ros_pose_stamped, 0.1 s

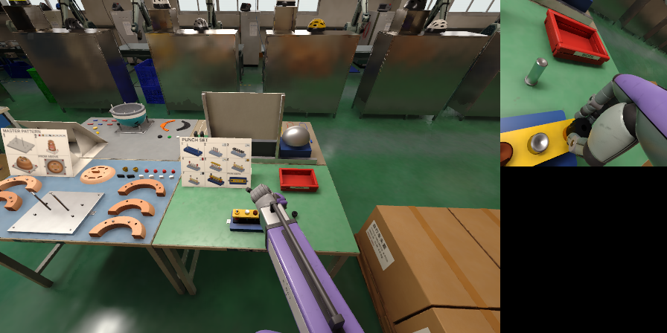R 631 175 117, -1 0 -100, 80 -60 -1, 20, tips 17 30 121, 21 64 123, 4 66 123, -13 59 120, -28 61 107. Base. Camera 39 187 894, 74 13 -66, 17 -98 0
pose: {position: {x: 0.6310, y: 0.1754, z: 0.1165}, orientation: {x: -0.895, y: -0.445, z: 0.007, w: 0.002}}
gripper: {position: 0.0199}
thumb: {thumb_x: 0.0169, thumb_y: 0.0297, thumb_z: 0.1215}
index: {index_x: 0.0215, index_y: 0.0635, index_z: 0.1229}
middle: {middle_x: 0.0042, middle_y: 0.0656, middle_z: 0.1227}
ring: {ring_x: -0.0125, ring_y: 0.0590, ring_z: 0.1198}
little: {little_x: -0.0279, little_y: 0.0614, little_z: 0.1075}
base: {forward: 0.0000, left: 0.0000, turn_left: 0.000}

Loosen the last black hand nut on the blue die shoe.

pose: {position: {x: 0.6289, y: 0.1748, z: 0.1167}, orientation: {x: -0.738, y: -0.675, z: 0.002, w: 0.002}}
gripper: {position: 0.0050}
thumb: {thumb_x: 0.0153, thumb_y: 0.0453, thumb_z: 0.1156}
index: {index_x: 0.0207, index_y: 0.0542, index_z: 0.1210}
middle: {middle_x: 0.0045, middle_y: 0.0598, middle_z: 0.1206}
ring: {ring_x: -0.0125, ring_y: 0.0589, ring_z: 0.1198}
little: {little_x: -0.0279, little_y: 0.0621, little_z: 0.1075}
base: {forward: -0.0001, left: 0.0000, turn_left: 0.000}
